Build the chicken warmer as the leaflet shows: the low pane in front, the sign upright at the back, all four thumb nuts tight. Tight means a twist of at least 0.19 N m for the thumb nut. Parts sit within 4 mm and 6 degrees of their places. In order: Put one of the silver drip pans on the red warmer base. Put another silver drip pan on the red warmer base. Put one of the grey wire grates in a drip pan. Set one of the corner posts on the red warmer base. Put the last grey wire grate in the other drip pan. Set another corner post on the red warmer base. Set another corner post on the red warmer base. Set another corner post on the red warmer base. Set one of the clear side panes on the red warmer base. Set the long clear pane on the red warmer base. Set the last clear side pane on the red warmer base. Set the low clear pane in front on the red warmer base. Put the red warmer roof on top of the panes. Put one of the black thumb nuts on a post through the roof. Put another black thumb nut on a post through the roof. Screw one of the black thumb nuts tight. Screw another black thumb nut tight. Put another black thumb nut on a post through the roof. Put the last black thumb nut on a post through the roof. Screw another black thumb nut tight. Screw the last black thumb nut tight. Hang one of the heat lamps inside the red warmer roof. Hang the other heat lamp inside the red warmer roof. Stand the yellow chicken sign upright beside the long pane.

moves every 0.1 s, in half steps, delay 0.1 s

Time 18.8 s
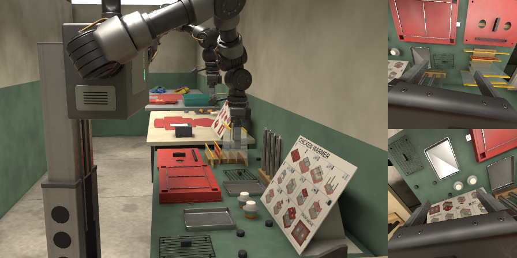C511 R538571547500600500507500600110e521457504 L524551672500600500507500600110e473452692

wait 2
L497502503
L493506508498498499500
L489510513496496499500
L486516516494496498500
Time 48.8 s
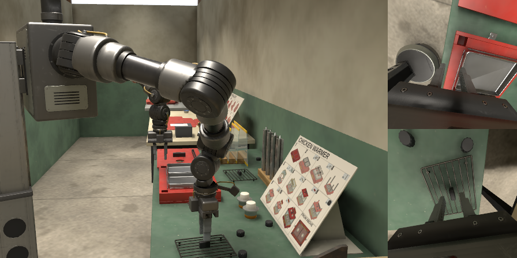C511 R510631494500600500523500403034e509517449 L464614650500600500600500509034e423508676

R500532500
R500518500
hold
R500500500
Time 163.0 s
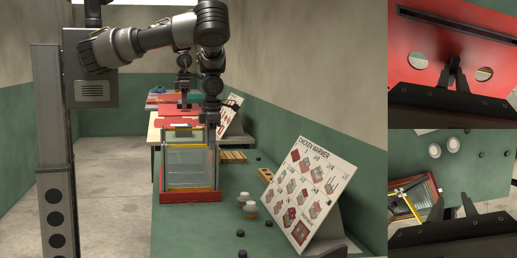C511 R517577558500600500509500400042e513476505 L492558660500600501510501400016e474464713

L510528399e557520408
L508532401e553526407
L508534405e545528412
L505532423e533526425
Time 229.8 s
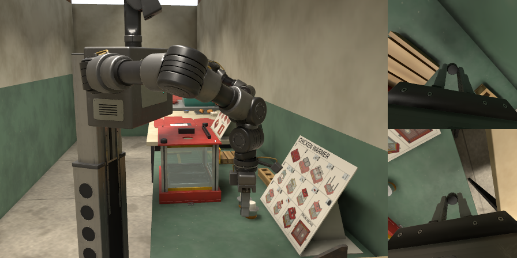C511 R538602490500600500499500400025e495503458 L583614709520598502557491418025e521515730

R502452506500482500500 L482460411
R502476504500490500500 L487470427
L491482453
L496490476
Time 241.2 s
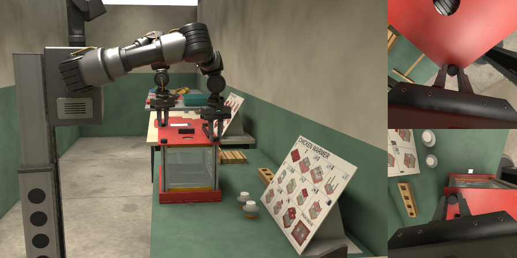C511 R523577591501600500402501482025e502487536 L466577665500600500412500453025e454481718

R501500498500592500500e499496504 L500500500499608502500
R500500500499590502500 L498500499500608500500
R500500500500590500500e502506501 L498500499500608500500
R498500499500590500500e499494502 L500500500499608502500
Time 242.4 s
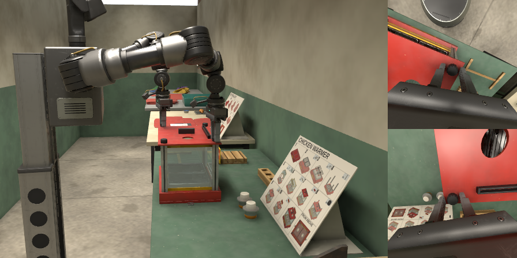C511 R523577590501600500475501597035e503489536 L466578665500600500473500596035e454481719

R500500500500414500500e496480505 L500500500500414500500e500496497
R500500500500394500500 L500500500500394500500
R499500502500392500500 L499500502500392500500
R500498500500392500500e494480508 L499500502500390500500
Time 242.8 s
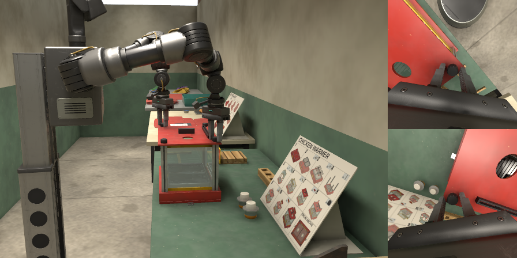C511 R523578590501600500423501564035e502486537 L466578665500600500422500562035e454481719

R500498500500390500500 L500500500500390500500
R500500500500390500500e493476510 L500498500500390500500e499494494
R500500500500390500500 L498498499500390500500
R498500499500392500500 L498500499500392500500
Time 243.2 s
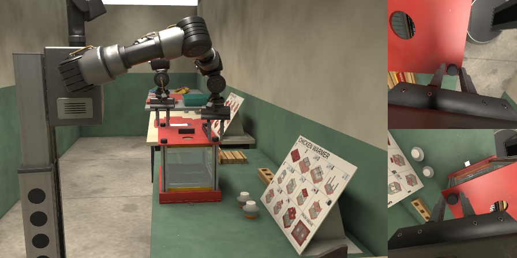C511 R523578591500600500401500488035e501481539 L466578666500600500401500485035e454480718

R498500499500392500500e492478511 L500500500500392500500
R500500500500390500500e495488506 L502500501500390500500e500496497
R502498501500392500500 L500500500500392500500
R500500500500392500500e500500500 L498500499500390500500
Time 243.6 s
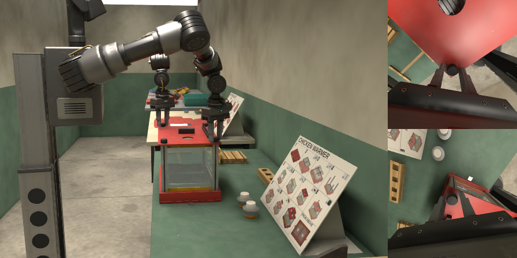C511 R523578591500600500440500420035e499478541 L466578666500600500442500419035e454480718

R500500500500390500500 L500500500500390500500
R500500500500390500500e501502498 L500500500500390500500e500496497
R500498500500390500500 L500500500500390500500
R498500499500390500500e501502496 L500498500500390500500
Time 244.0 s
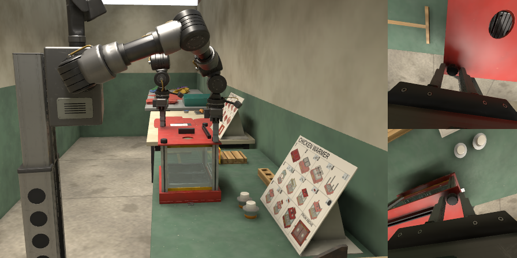C511 R523578591500600500517500401035e499478541 L466578666500600500520500402035e454480718

R498500499500392500500e502506497 L500500500500392500500
R500500500500392500500e502506497 L500500500502392501500
R500500500500390500500 L498500499502390501500
R500500500500390500500e500500500 L500500500500390500500
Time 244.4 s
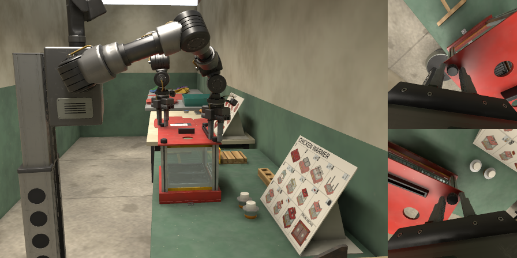C511 R523578591500600500583500444035e499478541 L466578666500600500585500447035e454480718

R500498500500390500500 L500500500500392500500
R500500500500392500500e500498500 L500500500500392500500e498496499
R500500500500392500500e501502498 L498500499500390500500
R498500499502390501500 L498498499500390500500
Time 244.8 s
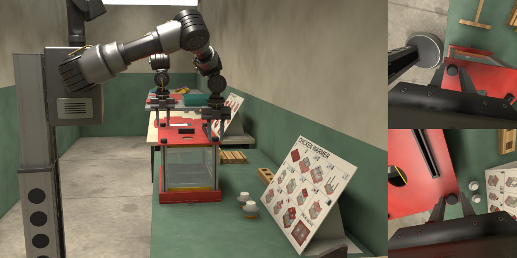C511 R523578591500600499598500522035e499478541 L466578666500600500597500524035e454480718

R500500500500390500500e501502498 L500498500500392500500
R500500500500390500500 L500500500500390500500
R500500500500398500500 L500500500500396500500
R500498500500432500500 L500500500500432500500e498496499
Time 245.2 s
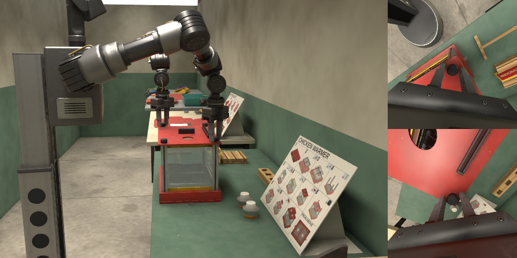C511 R523578590500600500552500585035e499477541 L466578665500600500550500587035e454480718

R500498500500470500466 L499500502500470500465
R500498500500488500500 L500500500500488500500
R500500500500492500500 L498500499500492500500
hold
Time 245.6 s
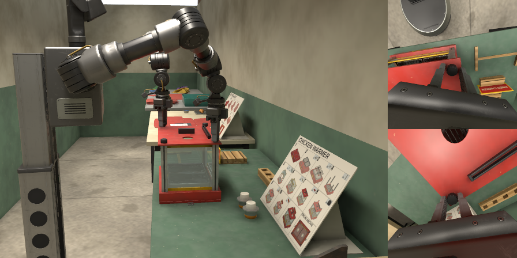C511 R523577591500600500530500595025e498476542 L466578666500600500527500596026e454480718

hold
L500500500
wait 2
R500500500500544500500 L500500500500546500500
R500500500500590500500 L500500500500592500500
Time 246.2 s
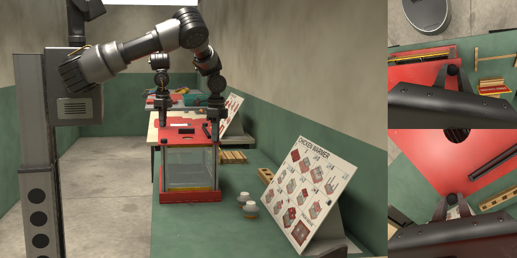C511 R523577591500600500540500591025e499477542 L466578665500600500539500592025e454480718

R500500500500608500500 L500500500500608500500e501498498
R500500500500608500500 L500500500500610500500
R498500499500608500500 L500500500500610500500
R498500499500608500500 L500500500500610500500e500500500
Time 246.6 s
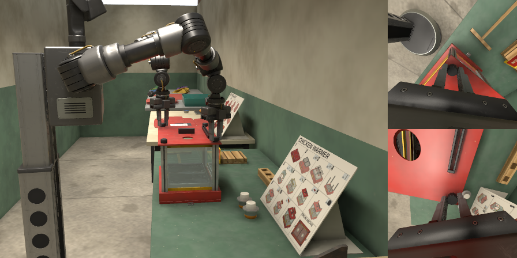C511 R523577590500600500594500534025e501482539 L466578666500600500594500535025e454480718

R500500500500608500500 L500500500500610500500
R500500500500608500500 L498500499500610500500
R500500500500608500500e505518494 L498500499500610500500e501498498
R500500500500610500500 L498500499500612500500
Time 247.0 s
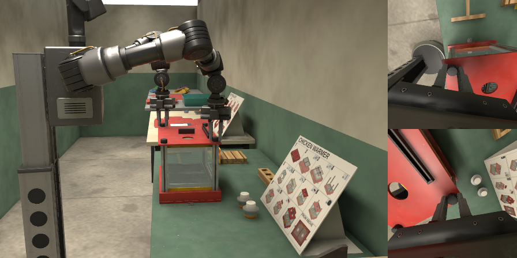C511 R523578591500600500590500456025e502486537 L466578665500600500590500456025e454480718

R498500499500610500500e501506498 L500500500500610500500
R498500499500608500500e500500500 L500500500500610500500
R497500500500610500500e500502500 L500500500500612500500
R500500500500608500500e499498502 L500500500500610500500
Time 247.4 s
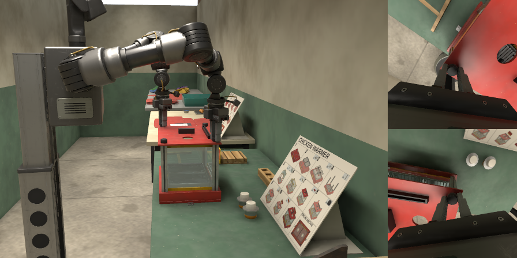C511 R523578591500600500530500405025e502487536 L466578665500600500529500404025e454480718

R500500500500610500500 L500500500500610500500
R500500500500608500500e500502500 L499500502500610500500e500498500
R500500500500608500500e500498500 L500500500500610500500
R498500499500608500500e500500500 L498500499500610500500
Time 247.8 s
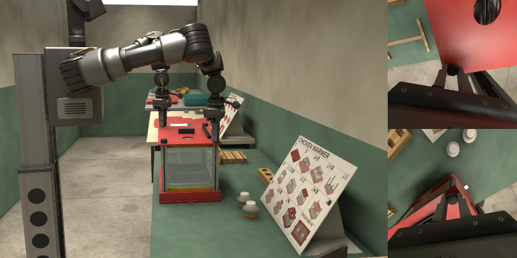C511 R523578591500600500452500413025e502487537 L466578665500600500449500414025e454480718

R498500499500608500500e499496502 L500500500500610500500
R500500500500610500500 L500500500500610500500
R500500500500610500500e500500503 L500500500500610500500
R500500500500608500500e499496502 L500500500500610500500
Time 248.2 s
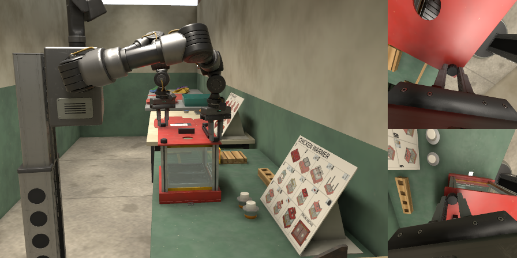C511 R523578591500600500403500475025e502488537 L466578665500600500402500478025e454481718

R498500499500608500500e499494502 L500500500500610500500
R498500499500610500500e500500500 L500500500500612500500
R498500499500608500500 L500500500500610500500
R500500500500608500500e500502503 L500500500500610500500
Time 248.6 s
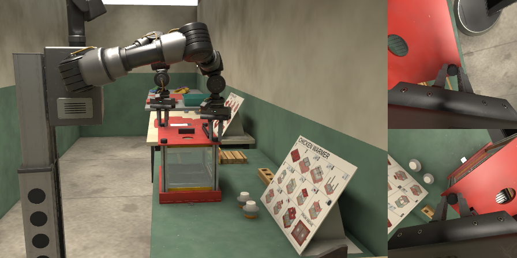C511 R523578591501600500414501552025e503488536 L466578665500600500417500556025e454481719

R500500500500610500500e499496504 L500500500500612500500
R498500499500604500510 L500500500500604500510
R498500499500564500500 L500500500500564500500
R500500500500524500500 L500500500500524500500
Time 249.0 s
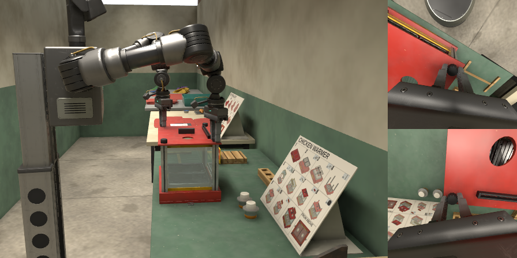C511 R523578590500600500466500594026e503489536 L466578665500600500471500596034e454482719

L497500500500504500500
R497500500500492500500 L497500500500492500500e498492499
R498500499500454500500 L500500500500454500500
R500500500500414500500e495480506 L501498498500414500500
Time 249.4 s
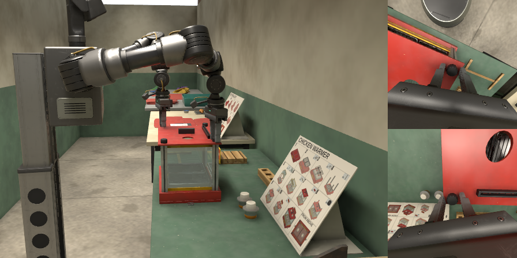C511 R523578590501600500456500590035e503489536 L466578666500600500461500592035e454481719

R500500500500394500500 L500500500500394500500
R500500500500392500500 L499500502500392500500
R500498500500390500500e493478510 L497500500500390500500e498498499
R500498500500390500500 L498500499500392500500
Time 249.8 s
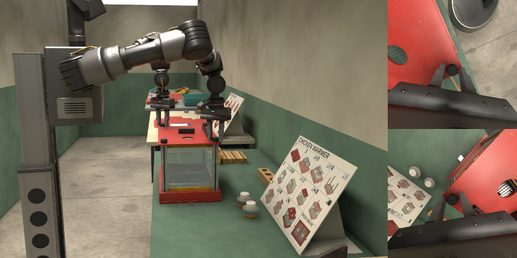C511 R523578590500600500405500531035e501484538 L466578666500600500407500536035e454481719

R500498500500390500500 L501500498500392500500
R500500500500390500500e492476511 L500498500500390500500e500496497
R500500500500392500500 L500500500500390500500
R499500502500392500500e495488506 L500500500500392500500
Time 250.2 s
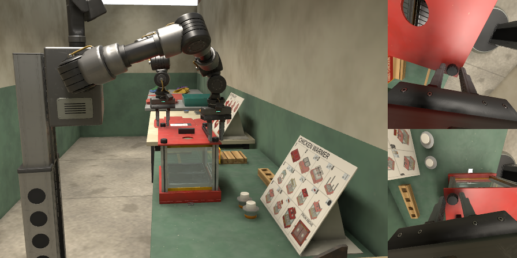C511 R523578590500600500412500453035e500479540 L466578665500600500409500458035e454481718

R499498502500390500500 L500500500500390500500
R500500500500392500500e499494502 L500498500500390500500e500496497
R500500500500390500500e501502498 L500500500500390500500
R501500498500390500500 L500500500501390498500
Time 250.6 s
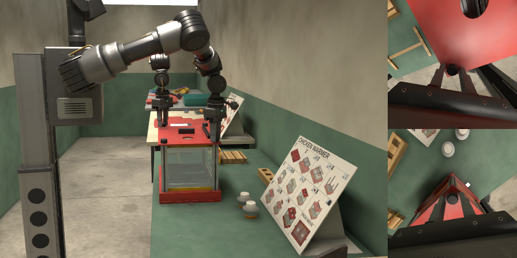C511 R523578591500600500474500403035e500478541 L466578666500600500469500405035e454480718

R500500500500392500500e501502496 L500500500500390500500
R497500500500390500500 L500500500500390500500
R498500499500390500500e501504496 L500500500500390500500e501496496
R500498500500390500500 L498500499500392500500
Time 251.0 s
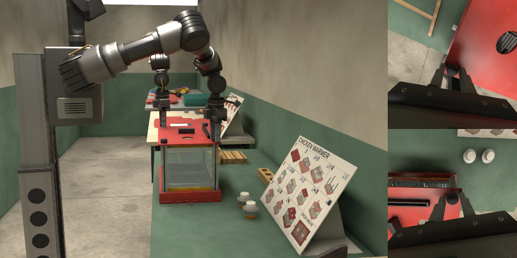C511 R523578591500600500553500415035e499478541 L466578666500600500548500412035e454480718

R500500500502392501500e502506497 L498498499500392500500
R500500500500392500500 L500498500500390500500
R500500500500390500500e501504498 L500500500500390500500
R500500500500390500500 L499500502500390500500
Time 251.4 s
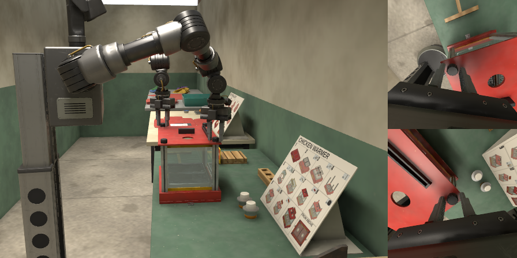C511 R523578591500600500598500480035e500478541 L466578665500600500597500474035e454481718

R500500500500392500500e501502498 L500500500500392500500e500496497
R500498500500390500500 L500500500499390502500
R498500499500392500500e501502498 L498500499499392502500
R500500500500390500500 L498500499500392500500
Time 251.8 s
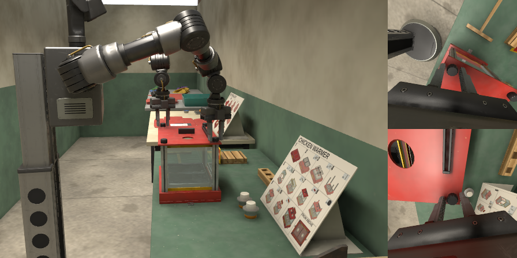C511 R523578590500600500582500557035e499478541 L466578665500600500585500552035e454480719

R500500500500390500500 L500500500500392500500e501496496
R500500500500396500500 L500500500500396500500
R500498500500432500500 L500498500500432500500
R500498500500472500465 L500500500500472500466
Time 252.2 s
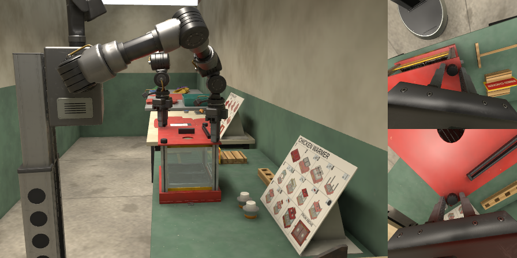C511 R523578591500600500527500596035e498475543 L466578665500600500533500594035e454480718

R500500500500490500500 L500500500500488500500
R500502500500494500500 L500500500500492500500
R500500500500496500500
hold
